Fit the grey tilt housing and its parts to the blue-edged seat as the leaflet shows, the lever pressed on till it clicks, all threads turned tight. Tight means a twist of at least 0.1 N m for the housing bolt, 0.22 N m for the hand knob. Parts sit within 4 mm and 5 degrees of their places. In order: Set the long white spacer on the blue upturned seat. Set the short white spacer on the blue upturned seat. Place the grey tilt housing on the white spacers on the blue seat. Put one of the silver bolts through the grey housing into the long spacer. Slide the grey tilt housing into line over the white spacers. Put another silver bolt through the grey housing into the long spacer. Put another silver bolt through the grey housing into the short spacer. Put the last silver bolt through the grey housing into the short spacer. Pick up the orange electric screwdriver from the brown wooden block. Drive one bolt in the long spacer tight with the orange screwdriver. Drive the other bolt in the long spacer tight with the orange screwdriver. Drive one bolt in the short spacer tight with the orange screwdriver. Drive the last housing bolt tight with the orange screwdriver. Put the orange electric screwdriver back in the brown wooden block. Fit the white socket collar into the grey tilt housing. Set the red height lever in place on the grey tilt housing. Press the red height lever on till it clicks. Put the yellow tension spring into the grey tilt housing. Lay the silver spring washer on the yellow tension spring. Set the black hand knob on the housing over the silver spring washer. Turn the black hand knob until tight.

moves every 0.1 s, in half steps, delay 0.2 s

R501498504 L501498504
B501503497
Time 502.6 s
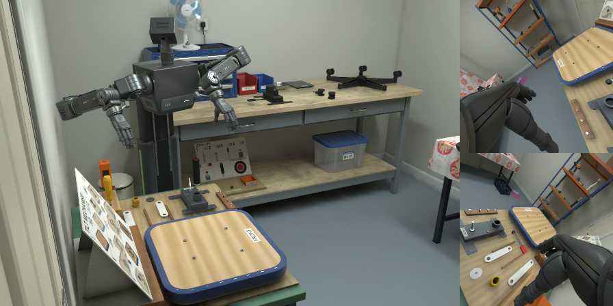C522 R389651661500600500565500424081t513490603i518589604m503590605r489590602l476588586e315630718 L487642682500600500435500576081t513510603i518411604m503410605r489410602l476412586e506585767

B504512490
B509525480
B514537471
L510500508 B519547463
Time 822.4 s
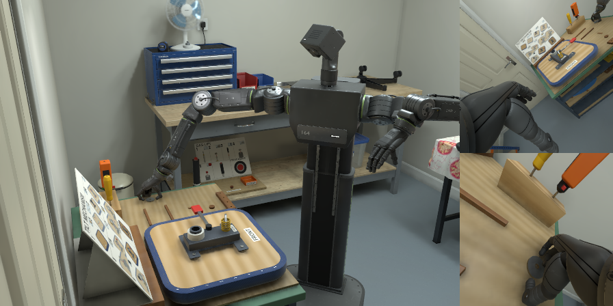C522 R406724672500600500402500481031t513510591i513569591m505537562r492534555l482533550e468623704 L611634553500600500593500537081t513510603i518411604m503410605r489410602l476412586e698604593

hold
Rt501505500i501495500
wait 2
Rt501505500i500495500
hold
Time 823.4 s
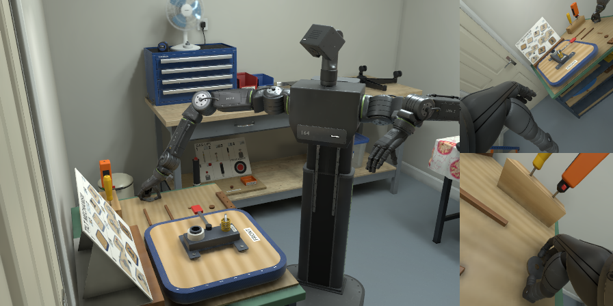C522 R405724672500600500402500481021t514516591i514562591m505537562r492534555l482533550e468623704 L610634553500600500593500537081t513510603i518411604m503410605r489410602l476412586e698604593

Rt500502499i501497499m500500498r500500498l500500498
Rm500500497
Rt501504499i501495499r500500497l501500498
R502500501m500500497l501501498
R502496501m500500497r500500498
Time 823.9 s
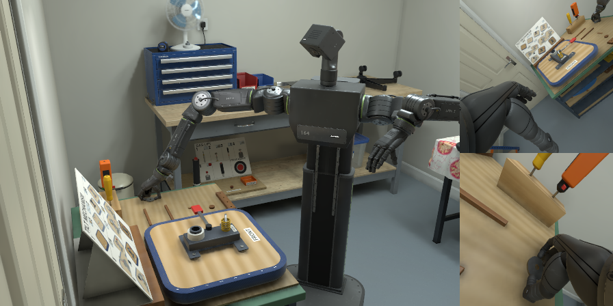C522 R406724672500600500402500481021t513516590i514562591m505537560r492534554l482533548e468623704 L610634553500600500593500537081t513510603i518411604m503410605r489410602l476412586e698604593

R502490501r500500498l500500498
R502484501t500504499m500500497r500500498l500500498
R504476499t500502499i500497499
R507470494500498500500r500501499l500501499
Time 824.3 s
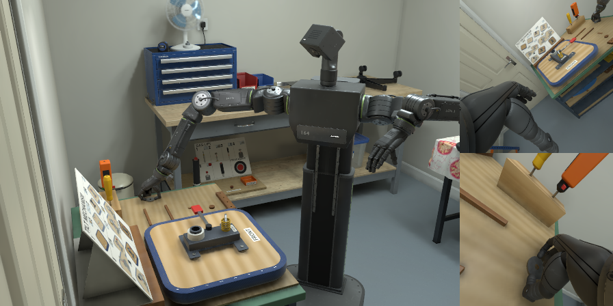C522 R406724672500600500402500481020t514516591i514561591m505537557r492534551l482533546e468622705 L610634553500600500593499537081t513510603i518411604m503410605r489410602l476412586e698604593

R518464481500494500500m500500501
R534458461500490500500
R555452439500486500500l500500501
R571444419500482500500
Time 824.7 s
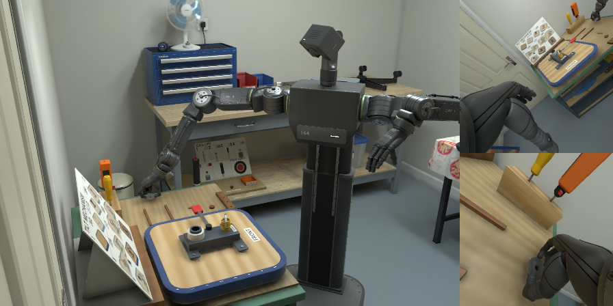C522 R407719670500600500402500480020t514517590i514561591m505537556r492534550l482534545e469620710 L610634553500600500593499537081t513510603i518411604m503410605r489410602l476412586e698604593

R582440404500478500500t499502499i500496499
R587438399498476500500i501495499m500500499l500500499
R590438396498476500500t500504499i501494499m500501498r500501499
R592440395498476500500
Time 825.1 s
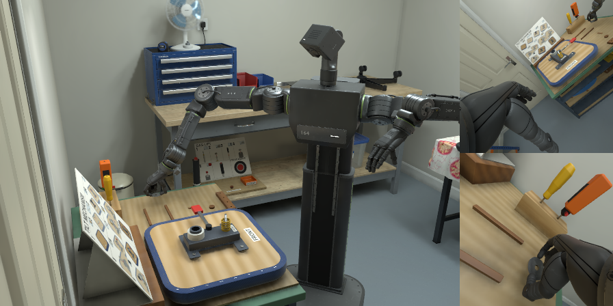C522 R418711657500600501405500470020t514517590i514561591m505537557r492535550l482534546e471618714 L610634553501600500593499537081t513510603i518411604m503410605r489410602l476412586e698604593

R592442393500476500500r500501499l500500499
R590442394500476498500
R590444394500476498500
R590444396500476498500
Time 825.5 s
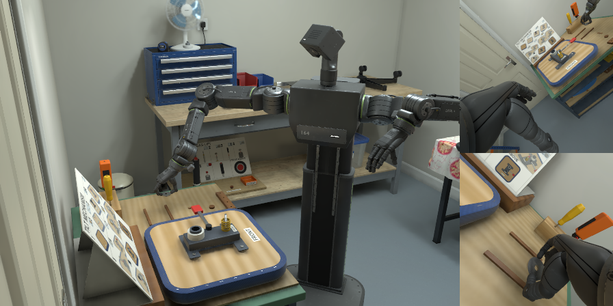C522 R432701639499600500409499458020t514517591i514561592m505538555r492536549l482534544e470618712 L610634553501600500593499537081t513510603i518411604m503410605r489410602l476412586e698604593

R592448395500476500500
R593452393500476500500
R595458393500476500500
R595462391500474500500
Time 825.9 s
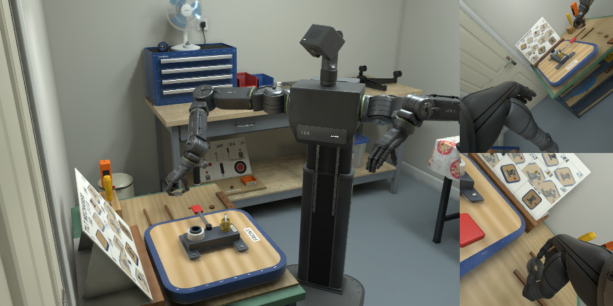C522 R446692622500600500416500446020t514517591i514561592m505538555r492536549l482534544e467619703 L610634553500600500593499537081t513510603i518411604m503410605r489410602l476412586e698604593

R595466391500474500500
R595468391500474498500e489498396
R597468390498474499500
R596468388498474500500
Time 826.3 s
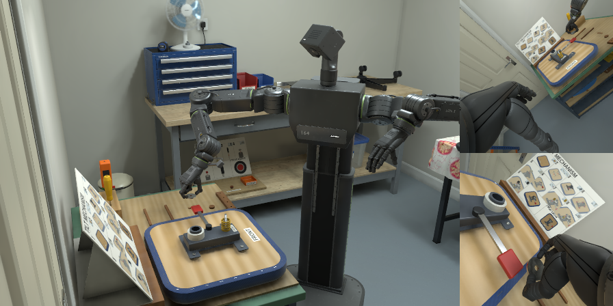C522 R461686604499600501424500434020t514517591i514561592m505538555r492536549l482534544e464620688 L610634553500600500593499537081t513510603i518411604m503410605r489410602l476412586e698604593

R595470391500474500500
R594472389500474500500
R591480398500476500500e524496385
R579490411498480500500
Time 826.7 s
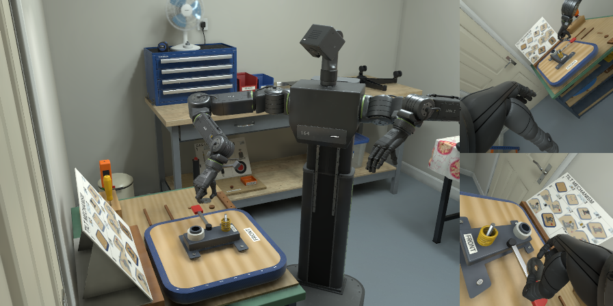C522 R477682585500600501435500424020t514517591i514561592m505538555r492536549l482534544e465619670 L610634553500600500593500537081t513510603i518411604m503410605r489410602l476412586e698604593

R562504434498484500500
R539514458
R520516479
hold
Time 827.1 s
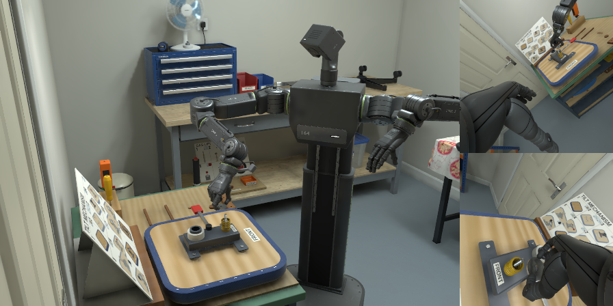C522 R489680571499600501444500417020t514517591i514561592m505538555r492536549l482534544e469620656 L611634553500600500593500537081t513510603i518411604m503410605r489410602l476412586e698604593

hold
hold
hold
hold
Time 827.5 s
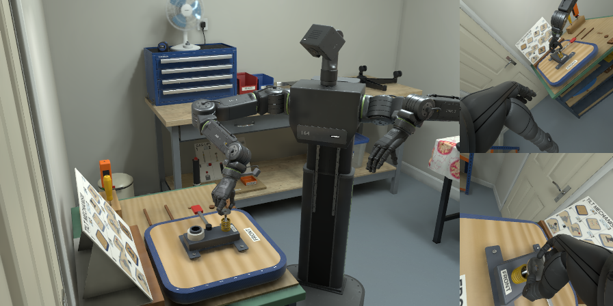C522 R490682569499600500445500417020t514517591i514561592m505538555r492536549l482534544e469621654 L611634553500600500593500537081t513510603i518411604m503410605r489410602l476412586e698604593

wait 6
R499498504
hold
hold
hold
hold
R502500500502500500500
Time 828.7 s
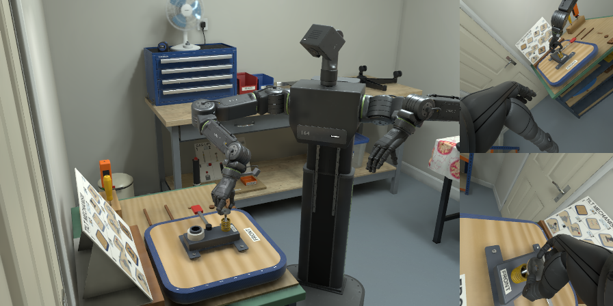C522 R490682569499600500445500417020t514517591i514561592m505538555r492536549l482534544e469621655 L611634553500600500593500537081t513510603i518411604m503410605r489410602l476412586e698604593

R503502497504500499500
R503504497
R502506500
R500508502
R501510504
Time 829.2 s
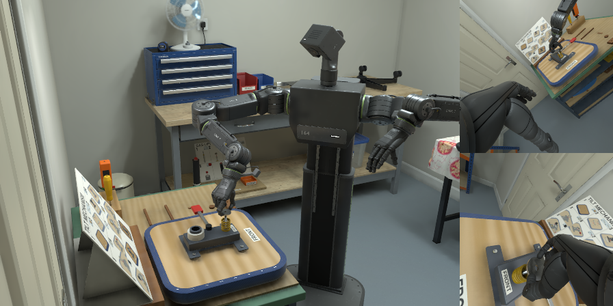C522 R490683568500600502445501417020t514517591i514561592m505538555r492536549l482534544e469621654 L611634553500600500593500537081t513510603i518411604m503410605r489410602l476412586e698604593

R500514502
R500518502
R500522502
R500522502
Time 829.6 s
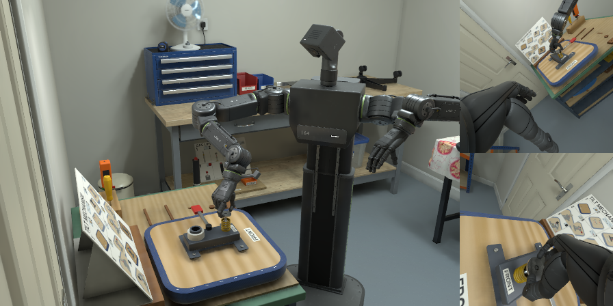C522 R490685568500600502445502417020t514517591i514561592m505538555r492536549l482534544e470622653 L611634553500600500593500537081t513510603i518411604m503410605r489410602l476412586e698604593

R500516502
hold
hold
Rt499504499i501494497m500500499r500500499
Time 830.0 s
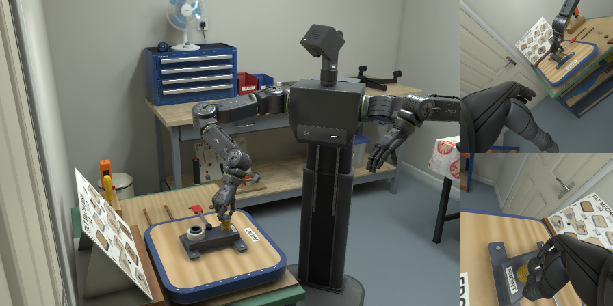C522 R490688568500600502445502417020t514517591i514561592m505538555r492536549l482534544e470623653 L611634553500600500593500537081t513510603i518411604m503410605r489410602l476412586e698604593

hold
hold
Rt500502499i500497499
Rt501500500i500500501m500500501r500500501
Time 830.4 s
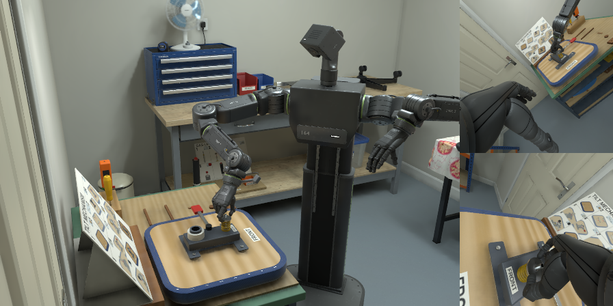C522 R490688568500600502445501417021t513516591i514561591m505538554r492536548l482534544e470623653 L611634553500600500593500537081t513510603i518411604m503410605r489410602l476412586e698604593

Rt501499500i500501501
Rt500498499i500502500
Rt499496500i499505500m500500502r500500501l500500501
Rt499493500i499508499m500499504r500500502l501498502
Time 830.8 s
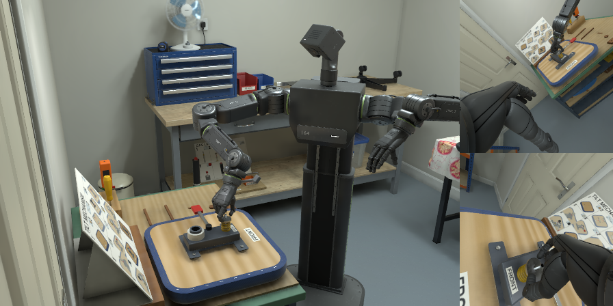C522 R490688568500600502445501417022t514516591i514561592m505538555r492536549l482534544e470623653 L611634553500600500593500537081t513510603i518411604m503410605r489410602l476412586e698604593

Rt499494501m500499505r499500503l501498503
Rt499497500m500500505r500498504l501498503
Rm500500504r500499504l500500501
Rr500499503l500500501
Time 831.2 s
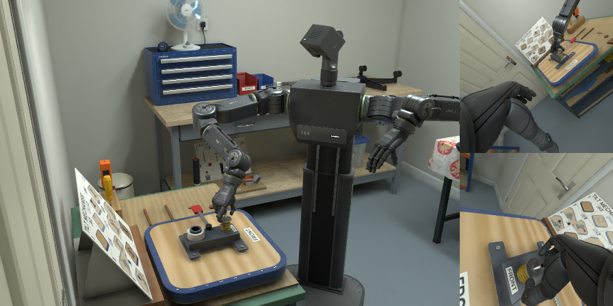C522 R490688568500600502445501417031t513509591i513569591m505537560r491535552l482532547e470623653 L611634553500600500593500537081t513510603i518411604m503410605r489410602l476412586e698604593

Rl500500501
hold
Rm500500501r500500501l500500501
Rl500500501
R499496502
R499490502
R499482502m500500501l501501501
R500474502
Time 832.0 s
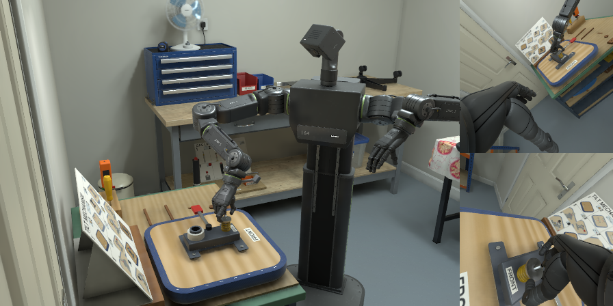C522 R490688568500600502445502417031t512509591i513569591m505537562r492534555l482532549e470623653 L611634553500600500593500537081t513510603i518411604m503410605r489410602l476412586e698604593

R501472504l500501501
R501472504
R500478502m500500499
hold
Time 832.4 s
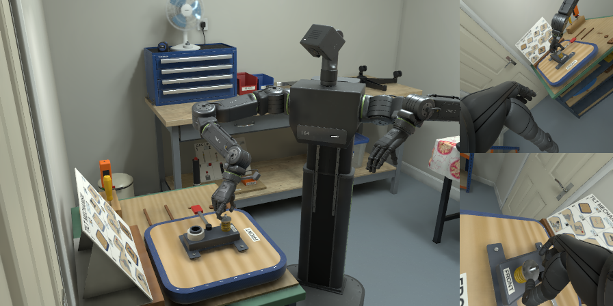C522 R490685568500600502445501417031t512509591i513569591m505537563r492534556l482533550e469622654 L611634553500600500593500537081t513510603i518411604m503410605r489410602l476412586e698604593

hold
hold
hold
Rt500499501i500501502m500500501
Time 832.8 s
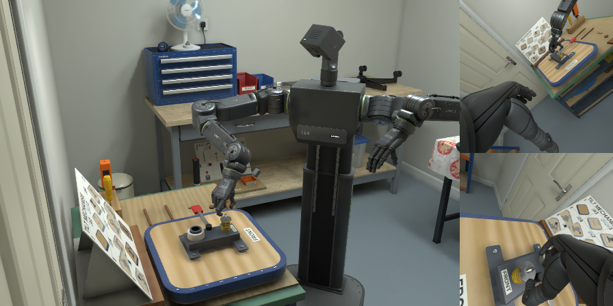C522 R490682568500600502445501417031t512509591i513569591m505537562r492534556l482533550e469621654 L611634553500600500593500537081t513510603i518411604m503410605r489410602l476412586e698604593

Rt501497506i501505508m500501510
Rt502490512i503513513m499508528
Rt501484511i503514511m499532539
Rt501484506i506513505m500550532
Rt500489501m501543517
Rt499495500m501527503
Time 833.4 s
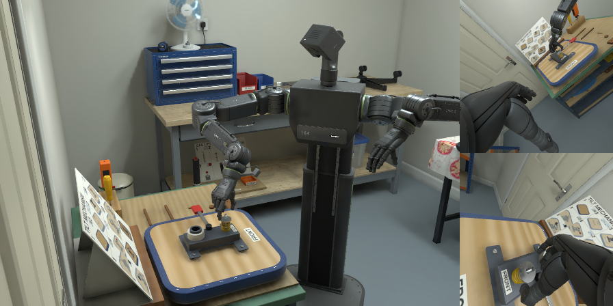C522 R490682568500600502445501417059t514497603i515584604m504552597r492534556l482533550e469621654 L611634553500600500593500537081t513510603i518411604m503410605r489410602l476412586e698604593

hold
hold
hold
R489492513t500505501i500492501m500495500e495490512
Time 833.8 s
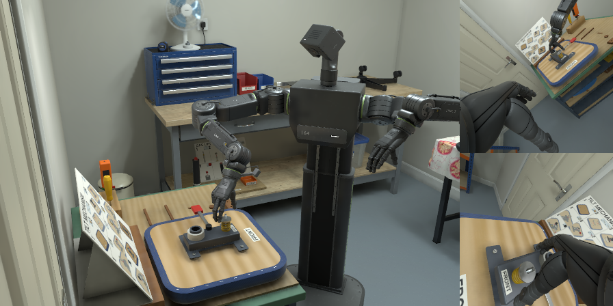C522 R490682568500600502445501417081t513489603i520589604m505589605r492534556l482533550e469621654 L611634553500600500593500537081t513510603i518411604m503410605r489410602l476412586e698604593

R475486525t500510501e488484528
R449472545t500508501i500493501m500495500
R427462563t500506500i500496500m500495500
R410452577m500495500
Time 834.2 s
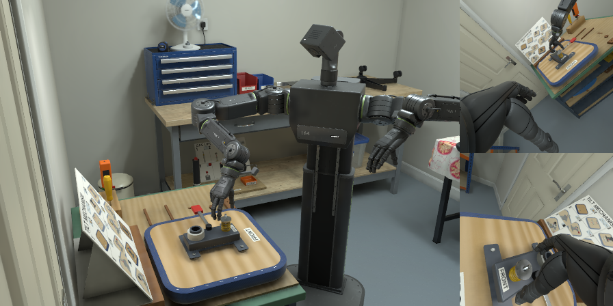C522 R487681571500600502445501417073t513498604i519581605m505584605r492534556l482533550e468619658 L611634553500600500593500537081t513510603i518411604m503410605r489410602l476412586e698605593

R401448586t500505500i500498500m500497500r500500499l501500499
R396446591t499500500m500498500r500499500l501500500
R396446591
R396446591500500498500
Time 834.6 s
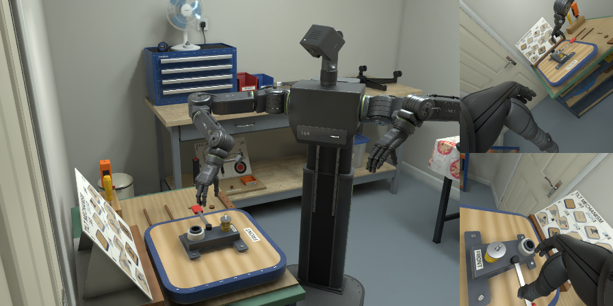C522 R472673584500600502445501417065t513502604i519578605m505580605r492534555l482533550e464616676 L610634553500600500593500537081t513510603i518411604m503410605r489410602l476412586e698605593

R396444589
R396444589
R396444589498500500500
R400446588
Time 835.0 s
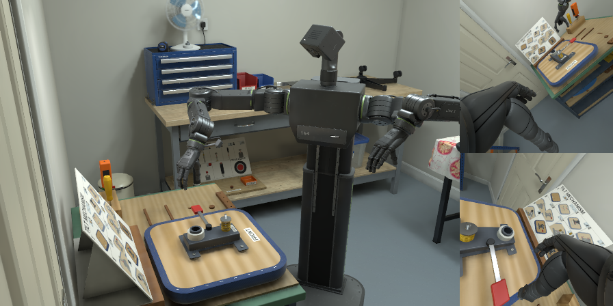C522 R455664599501600501445502417067t512500604i519578605m505579605r492533556l483533550e465615694 L610634553500600500593500537081t513510603i518411604m503410605r489410602l476412586e698605593

R407450582
R426460567
R446470548
R470482528
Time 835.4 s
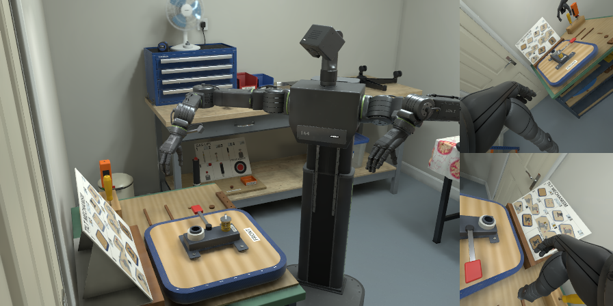C522 R439656612501600500445501417067t512500604i519578605m505579605r492533556l483533550e468615706 L610634553500600500593500537081t513510603i518411604m503410605r489410602l476412586e698605593

R485490514
hold
hold
hold
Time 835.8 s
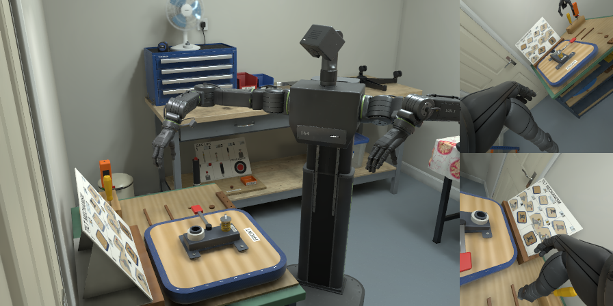C522 R435654616501600500445501417067t512500604i519578605m505579605r492533556l483533550e468615708 L610634553500600500593500537081t513510603i518411604m503410605r489410602l476412586e698605593

hold
hold
R504500501
hold
hold
R502498501
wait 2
B499498500
B494494501
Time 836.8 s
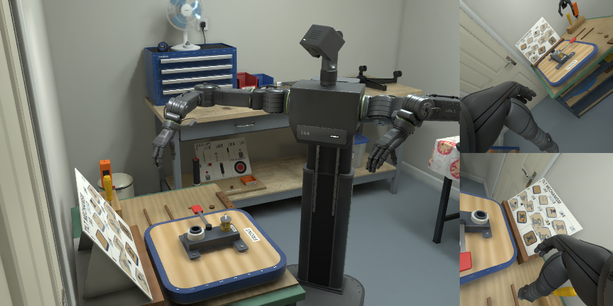C522 R436654616501600500445501417067t512500604i519578605m505579605r492533556l483533550e468615708 L610634553500600500593500537081t513510603i518411604m503410605r489410602l476412586e698605593

B488487503
B481480504
B475473505
B468467506
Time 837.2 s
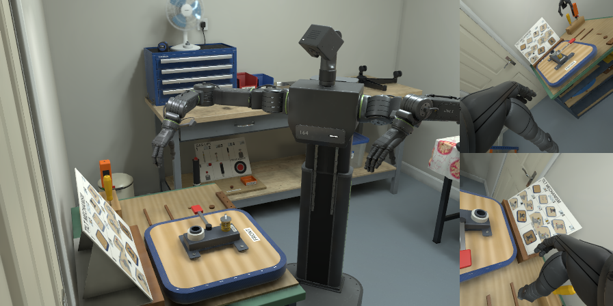C522 R434654620500600501445501416067t512500604i519578605m505579605r492533556l483533550e466615713 L609634558500600501593500538081t513510603i518411604m503410605r489410602l476412586e696605600

B464461507
B460456508
B456453508
B453450509
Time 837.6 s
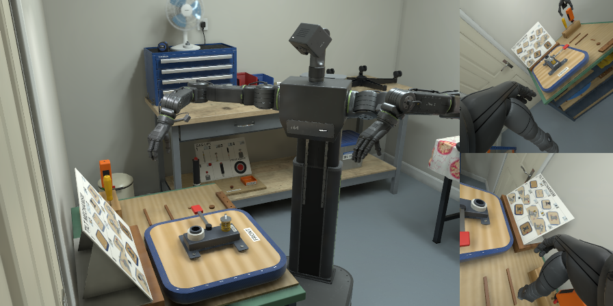C522 R426654637500600501447501415067t512500604i519578605m505579605r492533556l483533550e456615730 L603634579500600500592500539081t513510603i518411604m503410605r489410602l476412586e689605621

B452448510
B451447510
B450447510
B451448509
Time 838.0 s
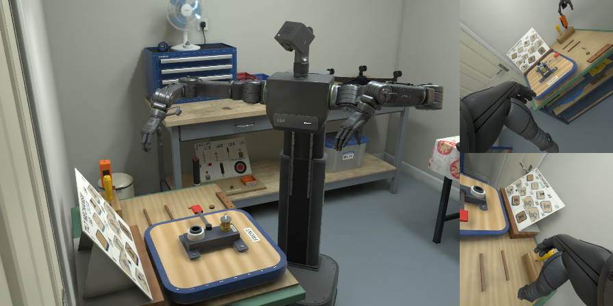C522 R416654659500600500449501414067t512500604i519578605m505579605r492533556l483533550e443615752 L593634606500600500591500542081t513510603i518411604m503410605r489410602l476412586e678605650

B454450509
B457453508
B460456508
B464461507
